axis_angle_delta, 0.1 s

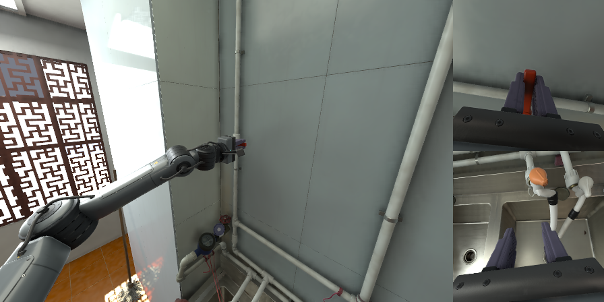R 444 -220 1055, 72 6 -69, 9 -100 0, 42. L 752 411 1643, 100 0 5, 5 3 -100, 18. Base. Head 40 15. Camera 232 60 1779, 74 62 -26, 64 -77 0

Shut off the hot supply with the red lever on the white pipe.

right position: -0.1 -0.1 0.0; rotation: -0.48 0.88 0.04 0.1
left position: 0.0 -0.3 -0.9; rotation: 1.00 0.05 -0.01 3.2; gripper: 5.0
base: 0.0 0.0 0.0
head: -0.1 0.1
